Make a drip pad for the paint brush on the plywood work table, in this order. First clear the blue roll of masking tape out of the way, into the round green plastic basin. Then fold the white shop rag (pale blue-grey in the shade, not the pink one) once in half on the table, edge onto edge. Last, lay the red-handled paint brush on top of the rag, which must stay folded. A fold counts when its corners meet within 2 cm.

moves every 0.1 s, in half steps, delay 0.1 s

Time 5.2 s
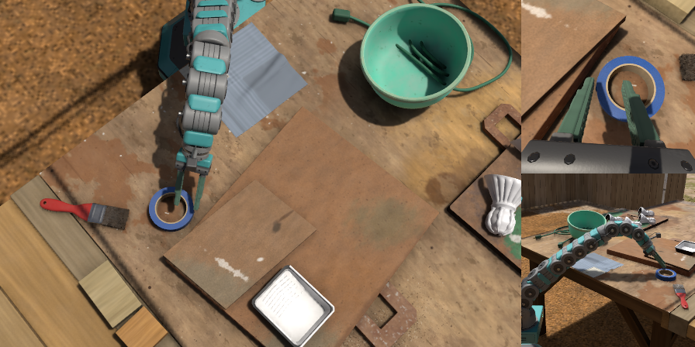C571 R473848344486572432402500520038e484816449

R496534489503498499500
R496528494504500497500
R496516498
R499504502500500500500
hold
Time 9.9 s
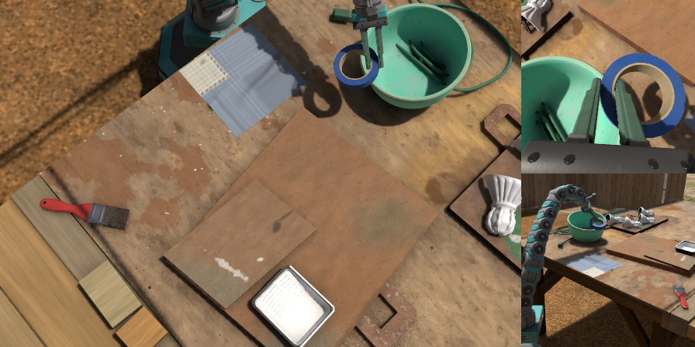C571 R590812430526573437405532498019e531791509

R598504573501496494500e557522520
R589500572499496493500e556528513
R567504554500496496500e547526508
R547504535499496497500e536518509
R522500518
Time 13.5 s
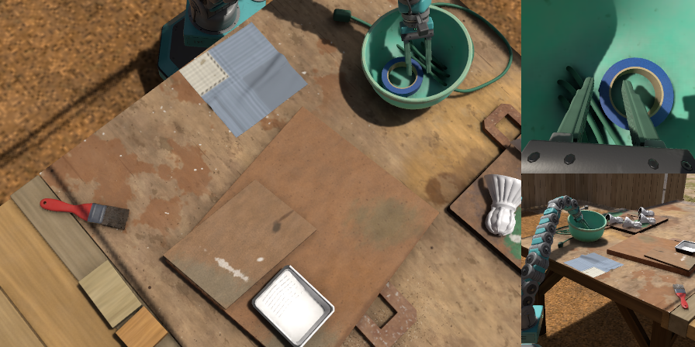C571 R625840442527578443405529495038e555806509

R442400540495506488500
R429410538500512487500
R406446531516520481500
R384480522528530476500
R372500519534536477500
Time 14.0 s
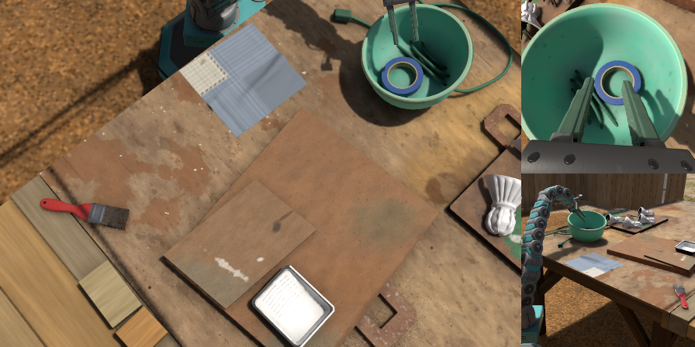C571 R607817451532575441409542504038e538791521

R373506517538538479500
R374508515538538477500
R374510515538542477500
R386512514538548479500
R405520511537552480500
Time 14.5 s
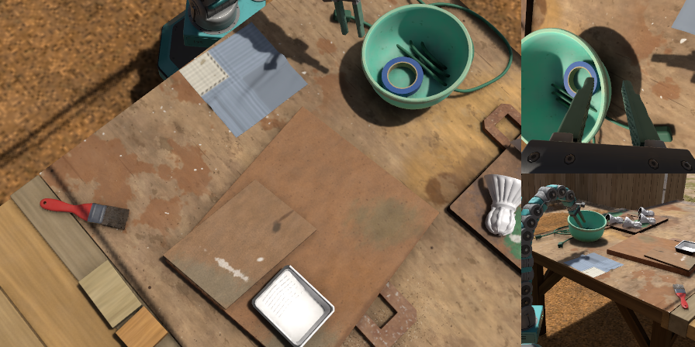C571 R573819455533584457430552549038e511781527

R428524509533556483500
R445532506530560486497
R455536504527562487500
R455532504525562486500
R456530507525562486500
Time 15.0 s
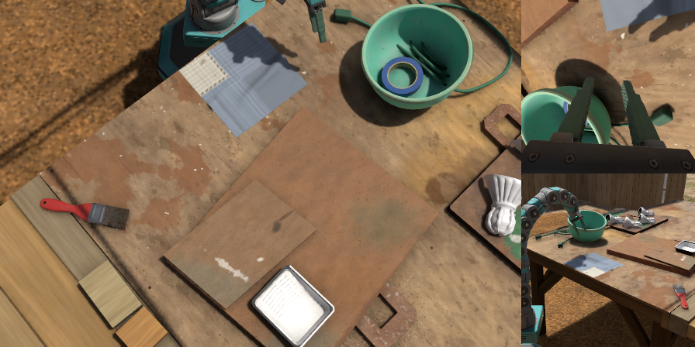C571 R554827457528590467477540589038e502781528

R456532507524562487500
R457532505522562487500
R457530505522562487500
R457532505521562488500
R457536505522562491497
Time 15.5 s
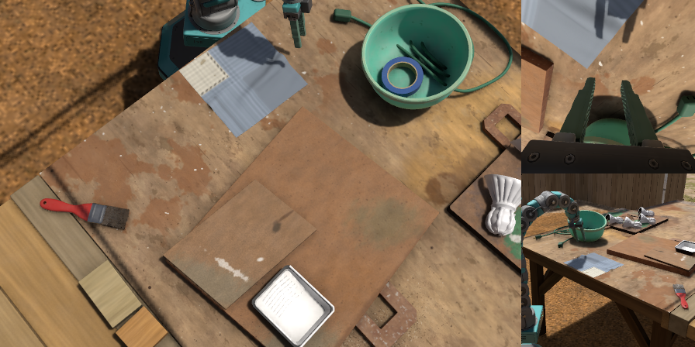C571 R543836459523593473536518591035e500782531

R454542506521558490500
R450546506516552490500
R457546505509532496500
R469540504504512500500
R482522500502504501500
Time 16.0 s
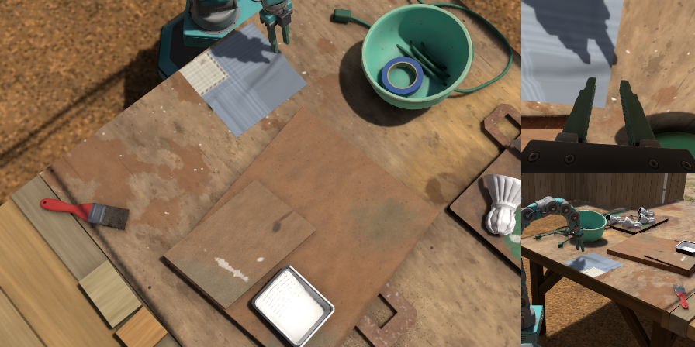C571 R530849460518596478576500565032e498785533

hold
hold
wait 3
R498500499
hold
R498500499
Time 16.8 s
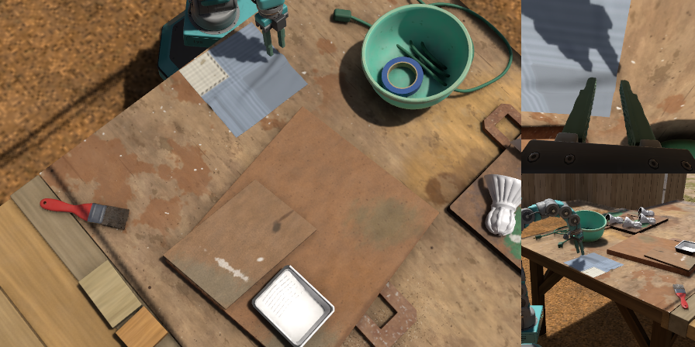C571 R529851460518596479577500564032e498785533

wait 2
R500518500
R502534501
R501534503
R500522500
R500512500
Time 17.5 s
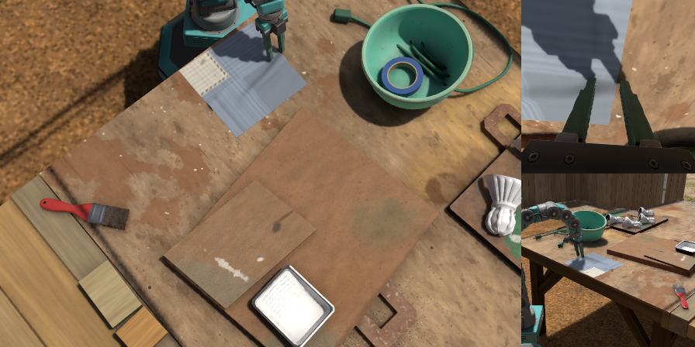C571 R529857460518596479577500564032e499786533

hold
R497504501500500500493
hold
hold
hold
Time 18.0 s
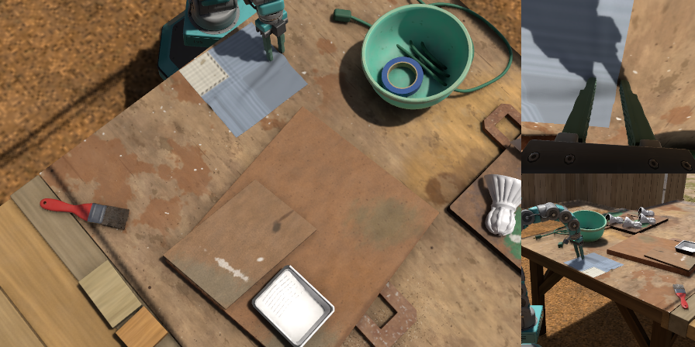C571 R529858460517596478577501564032e499787534

hold
hold
hold
R499504502503500499497
hold
hold
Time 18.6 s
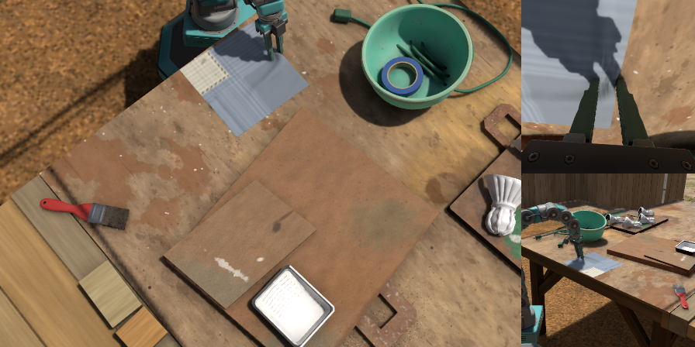C571 R529858460517596478577501564023e499787533

R498504499501500498491
R496504498
R495504497503500499495
R493504496
R491504496500500500495
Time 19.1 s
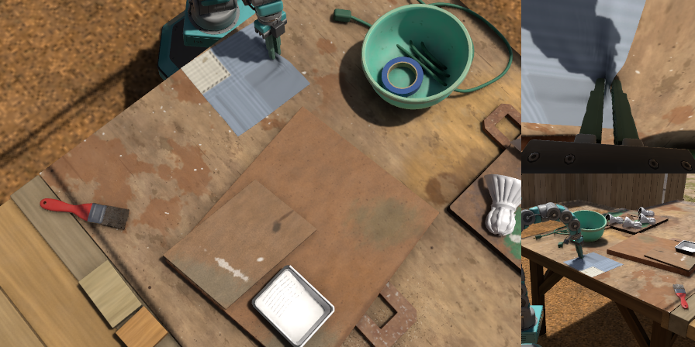C571 R528857459518596478577500564009e498787533

R491504496500500500495
R491504496
R490504493502500501504
R491504496
R495504497500500500500
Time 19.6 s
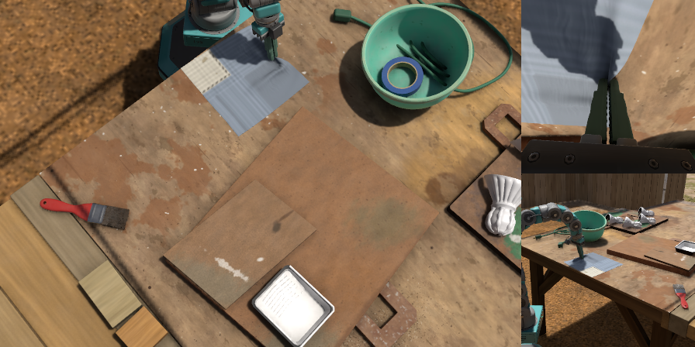C571 R527857458518596479577500564003e497786531

hold
hold
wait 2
R493482496
R487458494
R480436486501500498500
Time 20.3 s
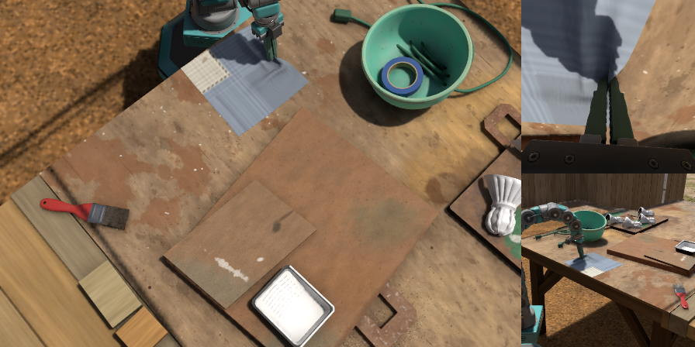C571 R526856458518596478577500564003e497786531

R471424477502500496500
R459428466504500496500
R448436461505500494500
R443452454506500492500
R439466452507500490500
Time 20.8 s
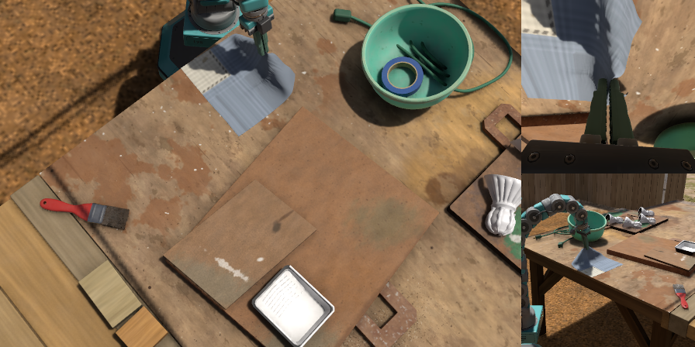C571 R518838450521596481577496564003e489782521

R448480461506500492500
R462486472505500494500
R479492487
hold
hold
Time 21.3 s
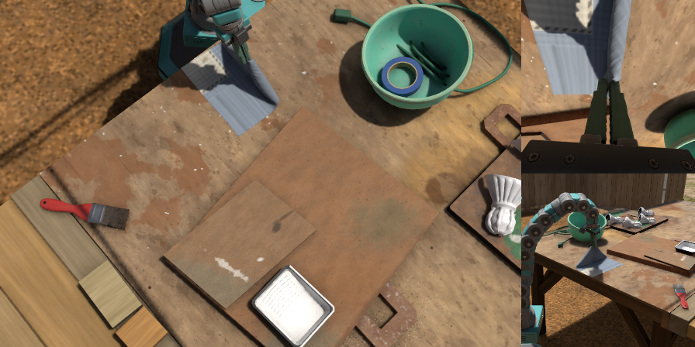C571 R507833441527595487576488564003e479782507

R499498502
hold
hold
R498498504
hold
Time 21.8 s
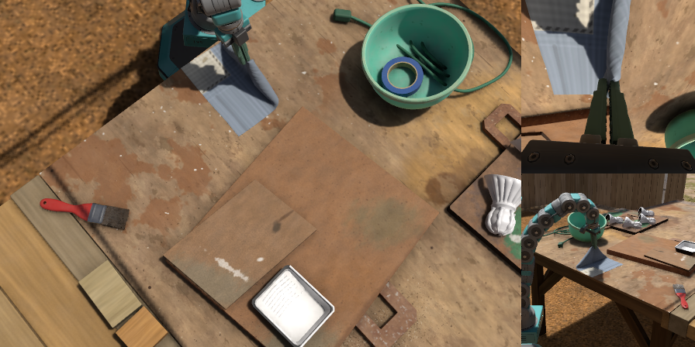C571 R507833441527595486576488564003e480782507

hold
hold
R499498502
hold
hold
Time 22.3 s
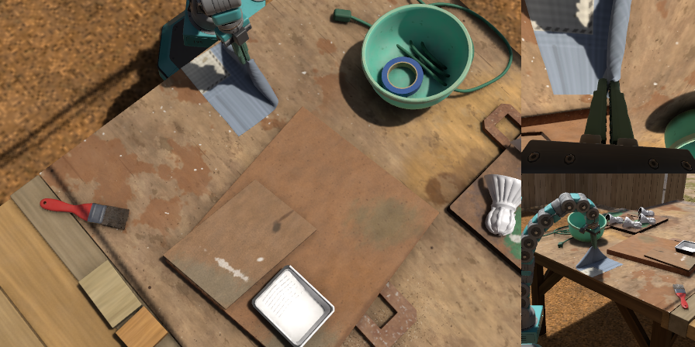C571 R507833441527595486576488564003e480782507

hold
hold
hold
hold
hold
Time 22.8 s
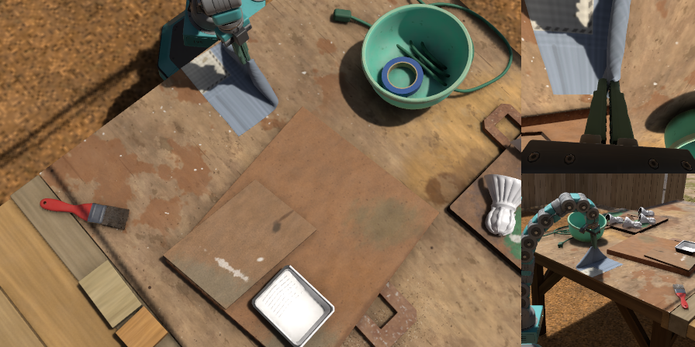C571 R507833441527595486576488564003e480782507

hold
hold
hold
R479512487503500495500
R462526472507502490500
R450544462511502487500
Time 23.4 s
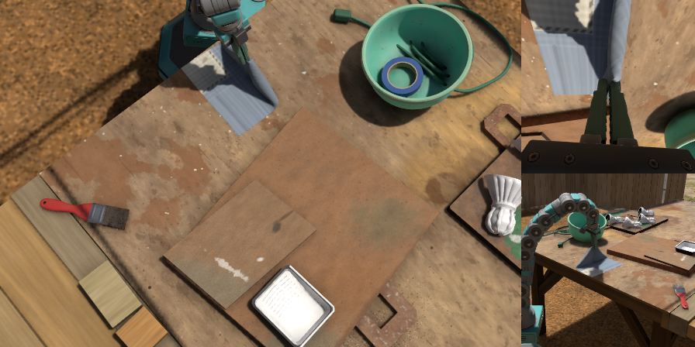C571 R505834440528595487576486564003e478783506

R447558458512500486500
R445568457512500486500
R450568462511500487500
R461554471507500490500
R471540481504500493519
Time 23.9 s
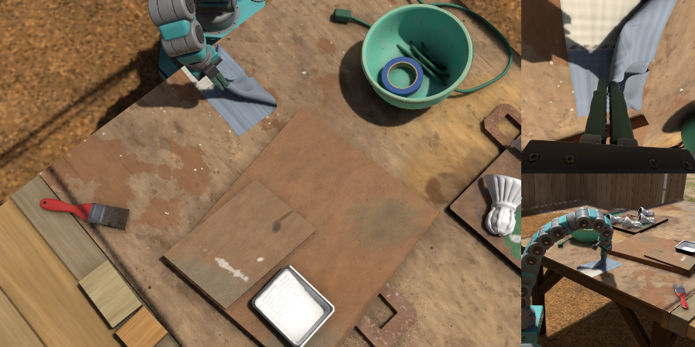C571 R492850429540592498573470561003e464792490

R487522491
hold
hold
hold
R497498501
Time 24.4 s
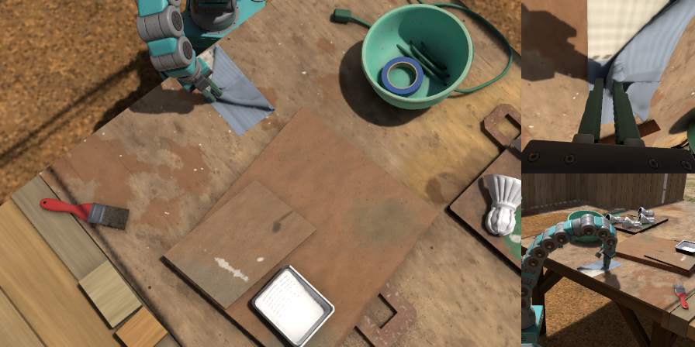C571 R488855426543590499572466560017e460795486

hold
hold
hold
R490474502490502502500
R485450504479502505500
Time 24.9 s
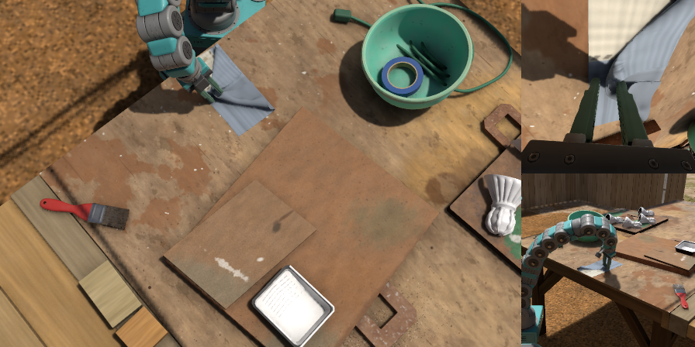C571 R488855426543591499573467560022e460795486

R492444507472492520500
R505454507472478533500
R520472510478460536500
R526492511482448531500
R529504510487442527500
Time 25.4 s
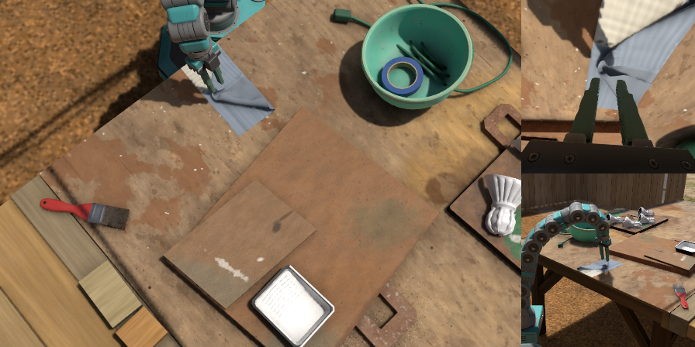C571 R490844428522596484557501582022e472787498

R530502513489438526500
R529502514491438527500
R529502514493440528500
R529502514494440526500
R530502513496438527500
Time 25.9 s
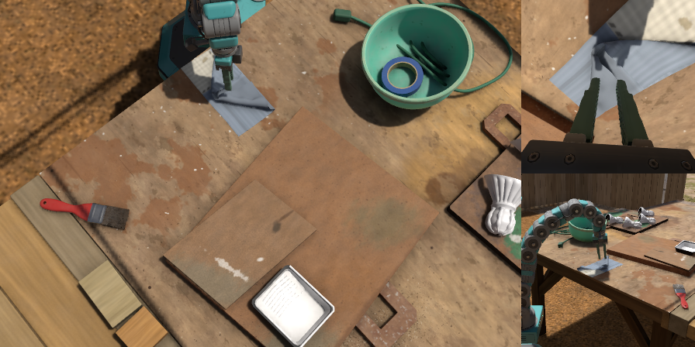C571 R497845431508598484506515599022e483786500

R529502514498440526500
R529506514502448523500
R530516513510466516500
R529524510515482510500
R518518504
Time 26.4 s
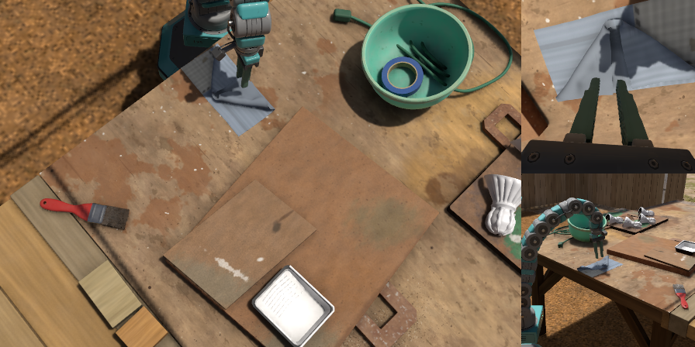C571 R506848434494599488460509591022e494786501

R504506504504498502500
hold
R499498502
hold
R499508502504502500500
R496520503509502500500
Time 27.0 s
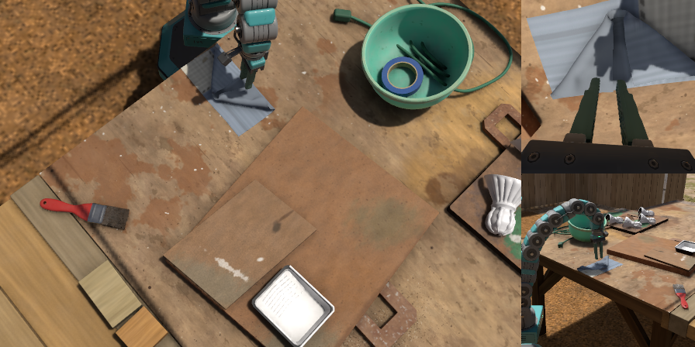C571 R508850434493599491458505591022e497787498

R496526503513502502500
R498524504511502501500
R499522502506502501500
R497516501504502500500
R499508502
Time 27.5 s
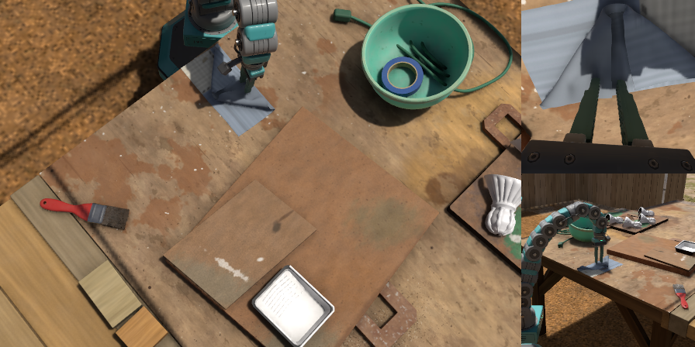C571 R507857434492600500460497592022e498790492

R499502502500500500497
R499502502500500500509
R499502502500500500500
hold
hold
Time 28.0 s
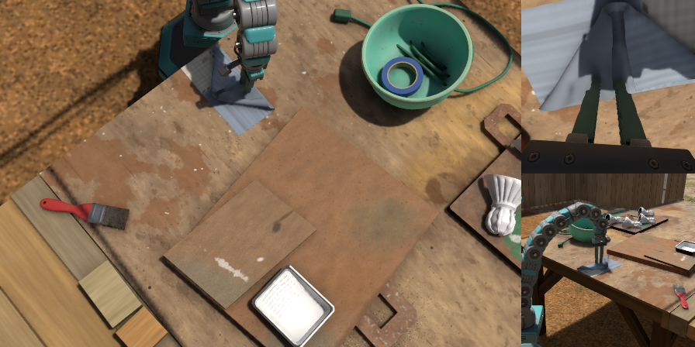C571 R507857434492600501460496592020e498790492

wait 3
R497502501500500500490
R497502501500500500490
R499502502500500500490
hold
hold
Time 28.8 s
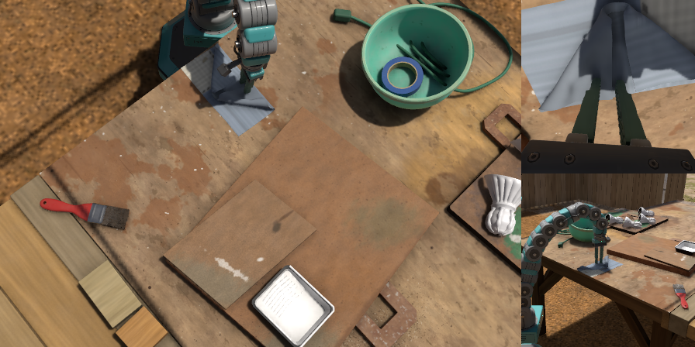C571 R507857434492600500460496592015e498790492

R499502502502500501503
R500502500502500501494
R499502497500500500494
R501502494500500500494
R503502490500500500495
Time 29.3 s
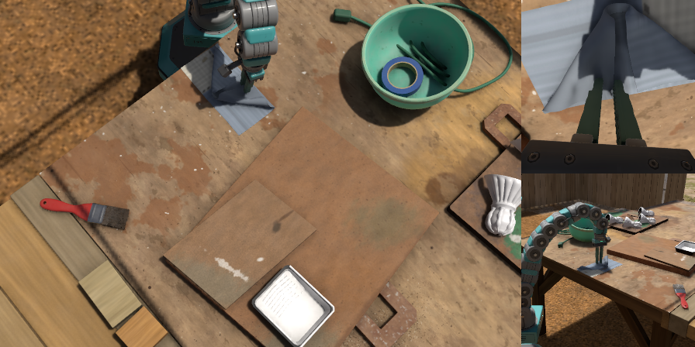C571 R507857434492600501460496592010e498791491

R504502491
R502502496
hold
hold
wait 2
R497490496496512491500
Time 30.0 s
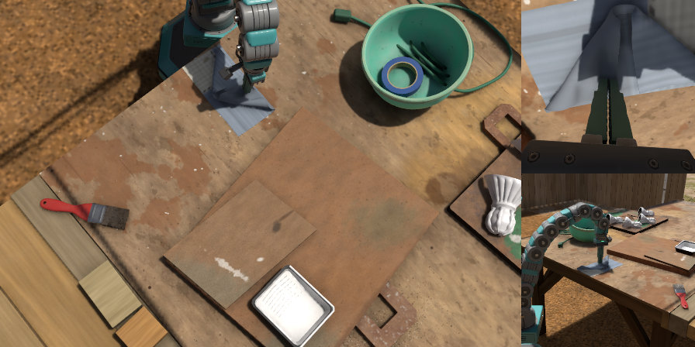C571 R508857432492600501460496592002e499791489

R496476489491522482500
R494466486487530476500
R493462483487534473500
R492464476490536470500
R491472469496536469500
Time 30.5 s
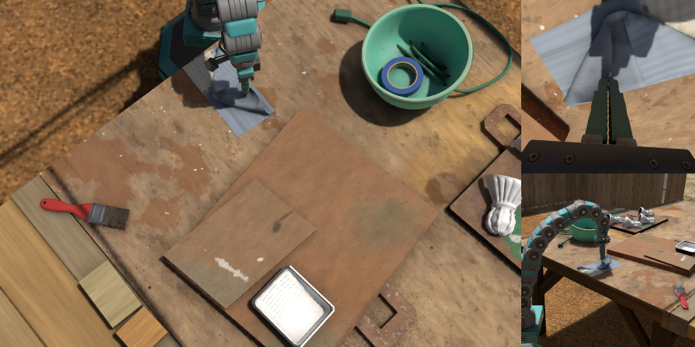C571 R507850428510599492484510598002e490789492

R490480462500536469500
R489484459502536470500
R487494458506536470500
R487504458511536470500
R489512459515534470500
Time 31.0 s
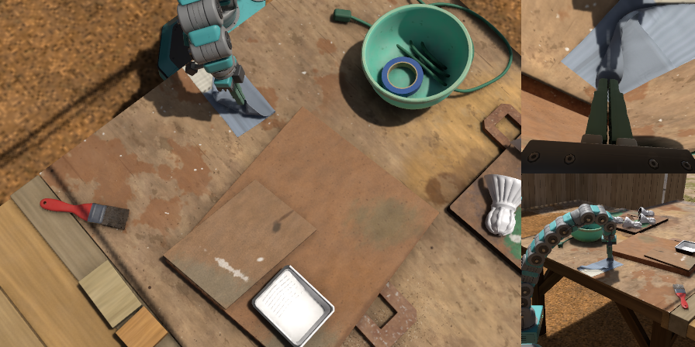C571 R505847417534593487521505598002e476792486

R488516461519532471500
R490526466523530471500
R494532472527528473500
R493528483526522479500
R495522488521516486518
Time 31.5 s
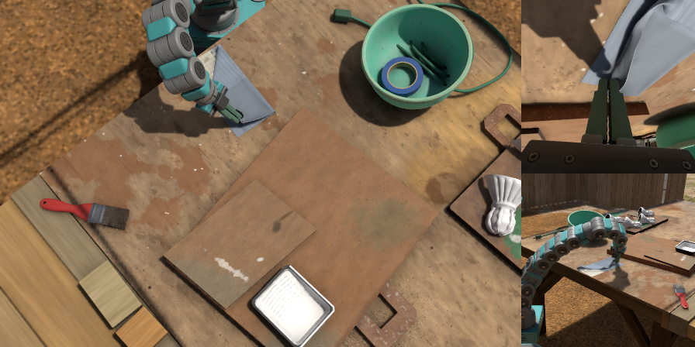C571 R502854407555583495547474584002e464805470

R497510492511508492500
R498500499
hold
hold
hold
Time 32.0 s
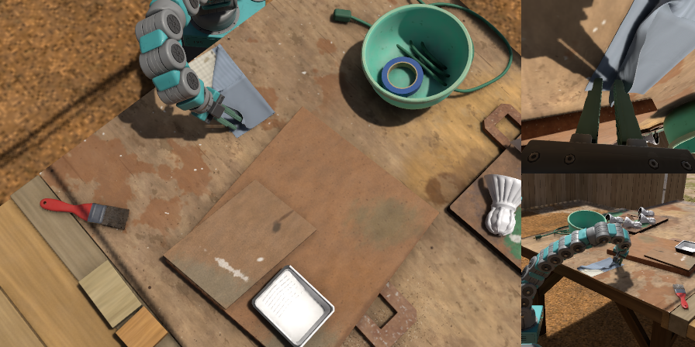C571 R502855406558581497549468581020e462807467

hold
hold
hold
hold
hold
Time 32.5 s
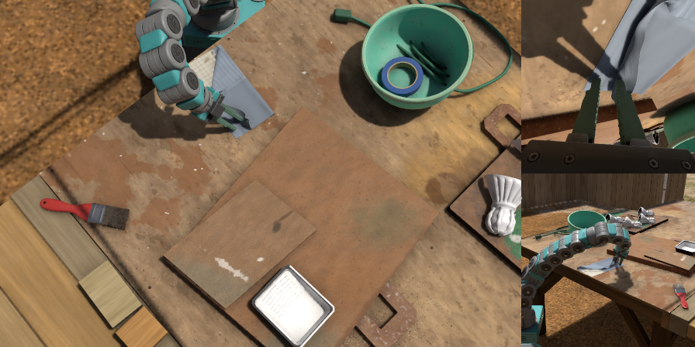C571 R502855406558581497549468581020e462807467

R490482502494502499500
R479464503488504501500
R475452505483506512500
R480452504479508521500
R490466502482506522500
R495482502488504519500
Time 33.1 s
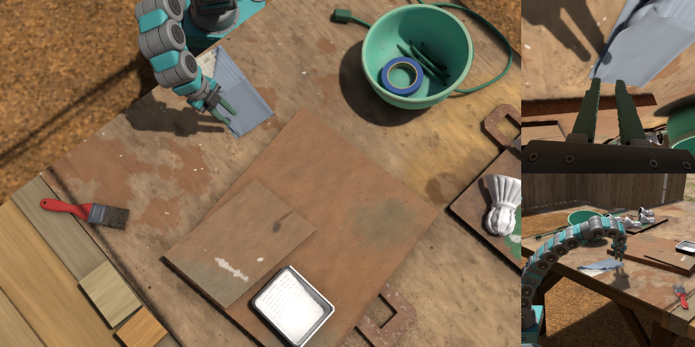C571 R498847406552584485554482582020e463800476

R500492500
R499496502498502504500
hold
hold
R499500511507512499500
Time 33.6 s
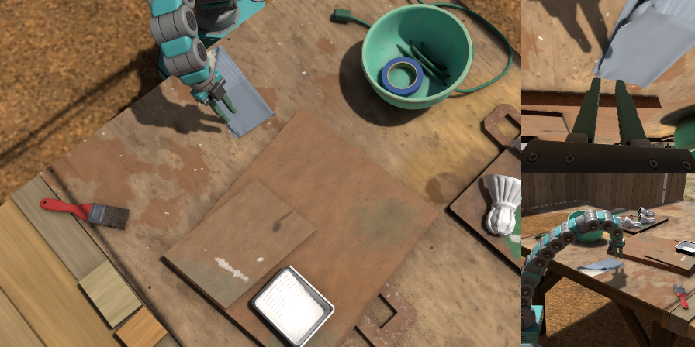C571 R498844406543588479557491582020e467796480

R501500521513524500500
R501500530519536503500
R502500537522548504500
R502500541525554504500
R503500544525556504500
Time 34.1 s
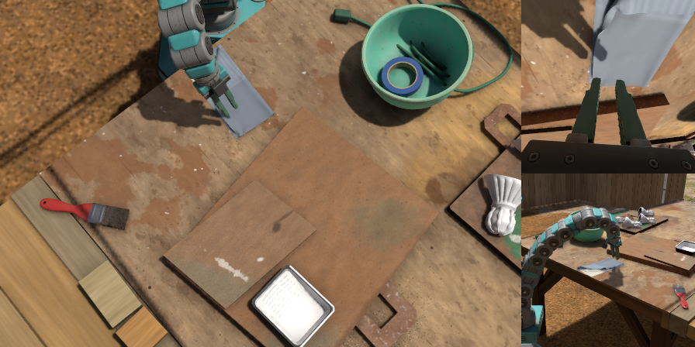C571 R498845412536591480577483562020e470793485

R503502544522558504500
R503502544521560506500
R503502544520560505500
R501502543517560506503
R503500544515560505500
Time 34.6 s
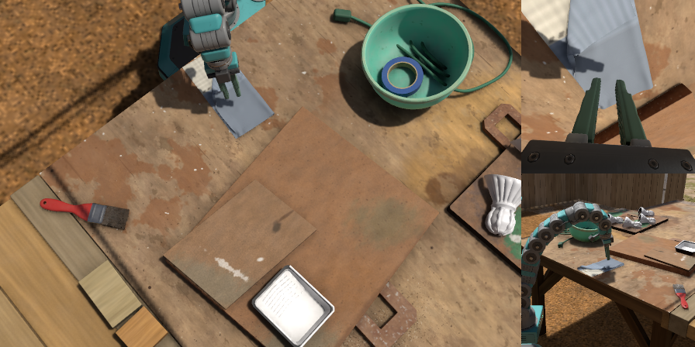C571 R499846424520597484598480502020e481787496

R503500544514560507500
R503504544514558507500
R502508546514550507500
R504512545517532506500
R507516539517516506500
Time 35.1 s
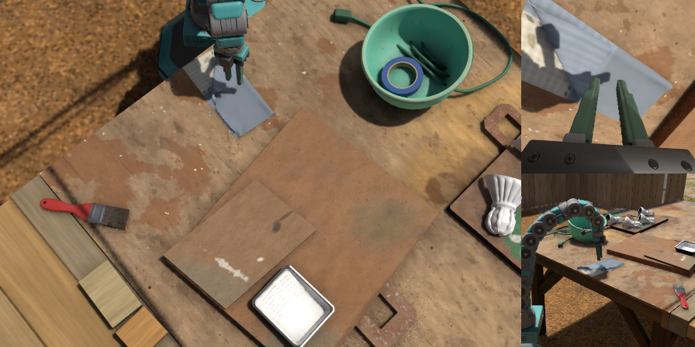C571 R500847435507599489588489454023e489786502

R504512524512506504500
hold
R496498503
hold
hold
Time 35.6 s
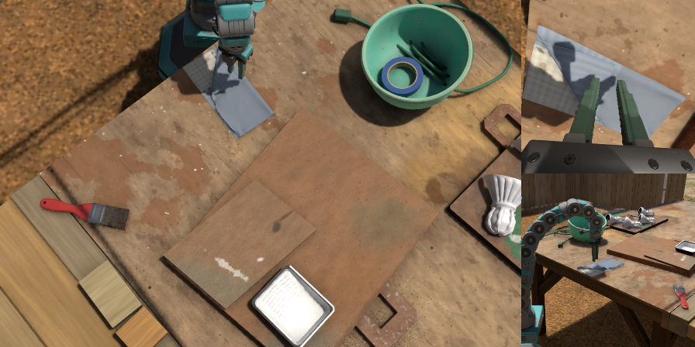C571 R501850440503600496585495447023e492786502

hold
R499518502
R499536502503500499500
R499536502
R497526501
